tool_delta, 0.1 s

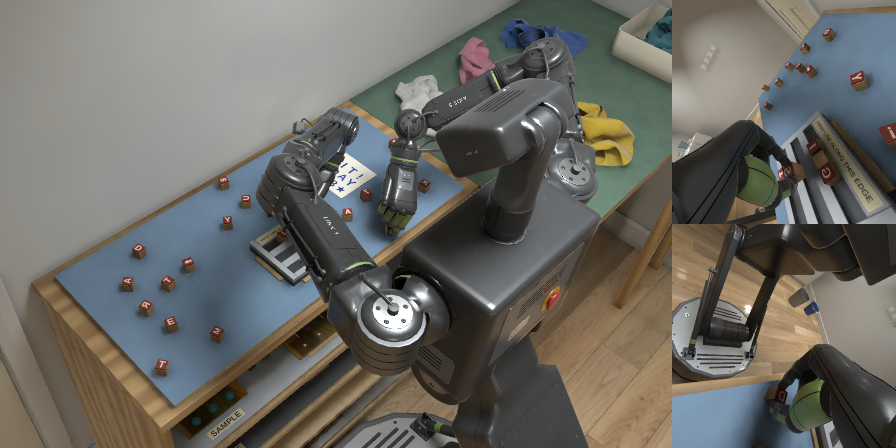R 191 1165 1098, -24 97 -2, 8 0 -100, 7, tips 15 31 124, 16 60 125, 7 45 62, -10 43 56, -22 42 51. L -1 1122 1040, 11 97 -22, 70 8 71, 6, tips 15 -32 124, 15 -61 125, 7 -45 63, -10 -43 56, -22 -42 51. Base. Camera 1203, 4 73 68, 100 -6 0

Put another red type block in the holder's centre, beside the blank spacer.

R500500500500500500493t501514495i502486495m500500500r499500500l500500500 L500499506501506500494t501487496i503513495m500500500r500500500l500500500 B500500500
